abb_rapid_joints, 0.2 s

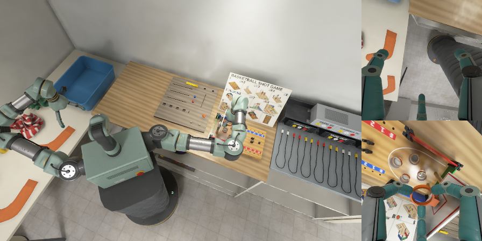R joints 84 130 -85 97 -119 108 67, 58 -686 160, 2 3 -100, 70 72 4, 42, tips 0 -28 132, 26 14 132, -26 14 132. L joints 121 46 -93 114 -105 122 -62, 399 212 329, 0 0 -100, 0 -100 0, 142, tips 0 82 147, 71 -41 147, -71 -41 147. Torso joints 429. Base. Camera -377 -165 1277, 45 -18 -87, -38 -92 0
T_ROB_R: MoveAbsJ [84.4,129.7,-85.4,97.2,-119.2,108.4,67.1], vmax, fine, tool0;
T_ROB_R: g_MoveTo 42.1;
T_ROB_R: Set_thumb [0.0,-28.2,132.4];
T_ROB_R: Set_index [25.8,13.8,131.9];
T_ROB_R: Set_middle [-26.0,14.4,132.1];
T_ROB_L: MoveAbsJ [120.6,46.4,-93.0,114.5,-104.8,122.1,-62.5], vmax, fine, tool0;
T_ROB_L: g_MoveTo 142.1;
T_ROB_L: Set_thumb [0.0,82.0,146.6];
T_ROB_L: Set_index [71.1,-41.1,146.5];
T_ROB_L: Set_middle [-71.1,-41.0,146.5];
Set_torso [428.7];
Set_base [0.0,0.0,0.0];

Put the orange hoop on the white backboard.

T_ROB_R: MoveAbsJ [84.6,129.6,-85.7,97.6,-119.3,108.3,68.1], vmax, fine, tool0;
T_ROB_R: g_MoveTo 27.4;
T_ROB_R: Set_thumb [0.0,-21.7,129.3];
T_ROB_R: Set_index [13.6,8.6,126.4];
T_ROB_R: Set_middle [-13.7,8.4,126.7];
